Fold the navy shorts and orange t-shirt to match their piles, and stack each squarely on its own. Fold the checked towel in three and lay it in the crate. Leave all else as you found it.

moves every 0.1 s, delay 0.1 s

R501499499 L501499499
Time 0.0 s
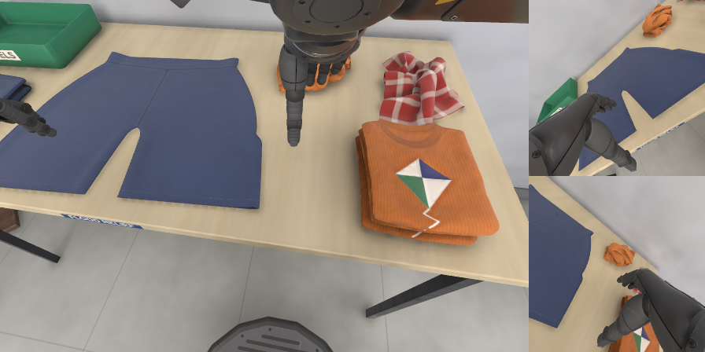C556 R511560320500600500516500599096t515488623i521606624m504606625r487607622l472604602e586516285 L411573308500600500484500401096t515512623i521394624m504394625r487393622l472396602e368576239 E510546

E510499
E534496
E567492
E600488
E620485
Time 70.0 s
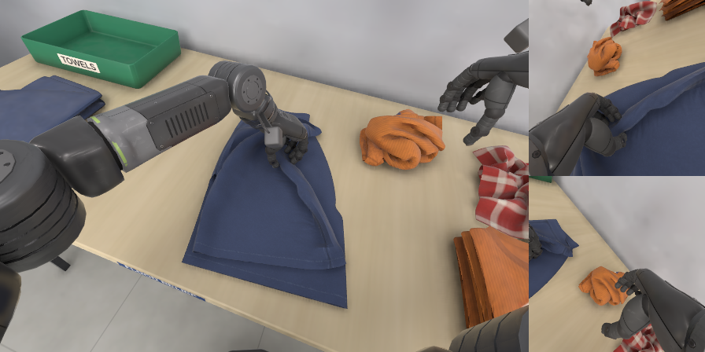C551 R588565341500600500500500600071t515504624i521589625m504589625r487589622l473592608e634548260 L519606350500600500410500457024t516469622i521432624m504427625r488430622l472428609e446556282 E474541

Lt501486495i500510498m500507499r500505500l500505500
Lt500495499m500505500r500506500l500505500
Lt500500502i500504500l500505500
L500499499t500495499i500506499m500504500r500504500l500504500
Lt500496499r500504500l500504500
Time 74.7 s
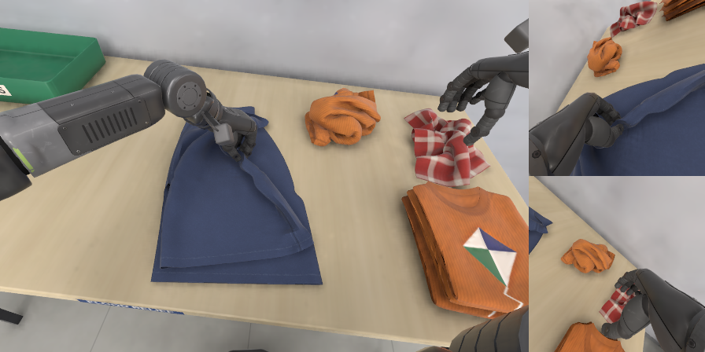C551 R588565341500600500500500600071t515504624i521589625m504589625r487589622l473592608e635548260 L492606351500600500424500435000t517454622i520440626m504444624r488448622l472447609e423553277 E474541

L482499496500495500500e487493495 B502506474
L481499496500495500500 B502506474
L481499497500495500500 B502506475
L481499496500495500500 B502506475
L481498496500495500500 B502506474
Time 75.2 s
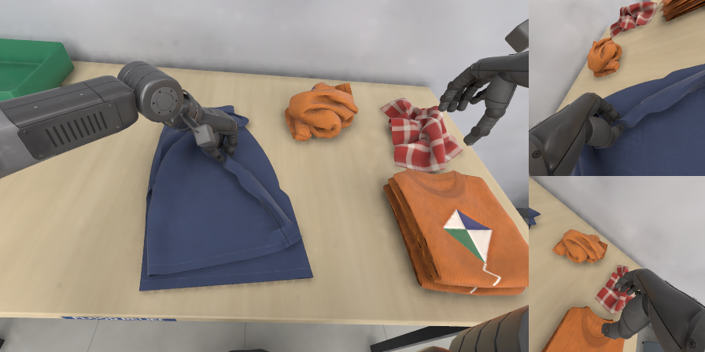C551 R588565341500600500500500600071t515504624i521589625m504589625r487589622l473592608e634548261 L484606350500600500430500429000t517454622i520440626m504444624r488448622l472447609e416551274 E474541

L482499495500495500500 B501506475
L482499495500495500500 B501505475
L482499494500495500500 B501505475
L483499495500496500500 B502506475
L483499495500496500500e490494493 B502506477
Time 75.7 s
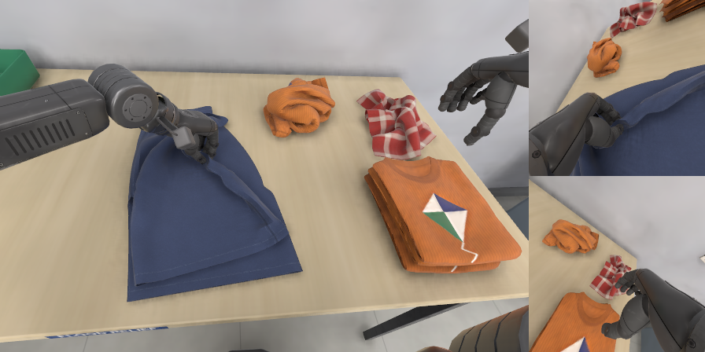C551 R588565341500600500500500600071t515504624i521589625m504589625r487589622l473592608e634548261 L475606348500600500436500423000t517454622i520440626m504444624r488448622l472447609e409550269 E474541

L483499494500495500500 B502505477
L484498494500495500500 B501505478
L486499494500496500500 B501505478
L485499494500496500500 B501505479
L486499493500496500500 B501505479
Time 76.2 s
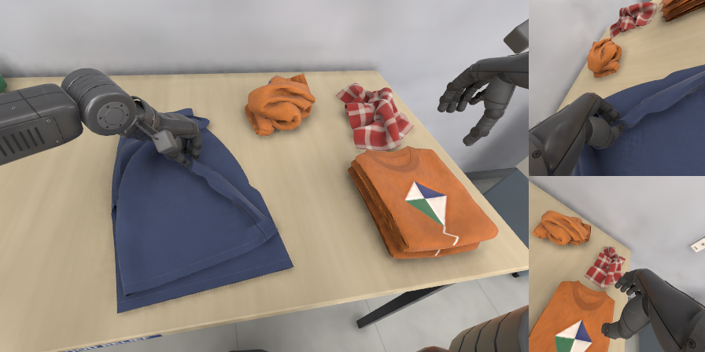C551 R588565341500600500500500600071t515504624i521589625m504589625r487589622l473592608e635548260 L465607345500600500443500418000t517454622i520440626m504444624r488448622l472447609e402548265 E474541

L487499494500496500500 B501505481
L487499494500497500500 B502504482
L488499494500497500500 B502504483
L489499495500497500500 B501504484
L490499495500497500500 B500504485
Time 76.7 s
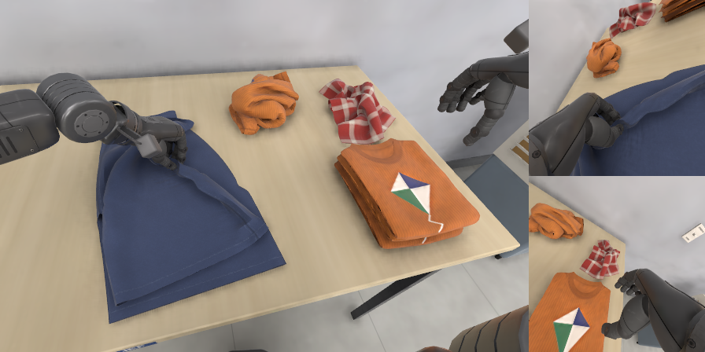C551 R588566341500600500500500600071t515504624i521589625m504589625r487589622l473592608e635548261 L460607342500600500448500414000t517454622i520440626m504444624r488448622l472447609e398547261 E474541

L491498494500497500500 B501503486
L491498495500497500500 B501503487
L492499496500498500500e496495496 B501503488
L493500496500498500500 B500502490
L494499496r500501500 B500502491
